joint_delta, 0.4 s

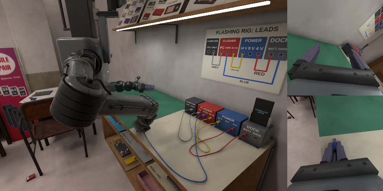R joints 79 79 -110 130 -41 15 -165, 277 -189 22, -12 68 -72, 88 42 24, 16. L joints -42 18 5 137 -4 -8 -135, 411 258 104, 98 -19 -7, -13 -87 47, 94. Torso joints 402. Base. Camera 255 -880 478, 6 93 -36, 100 -8 -3

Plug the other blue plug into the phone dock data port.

R511459510475453526561497 B500500500
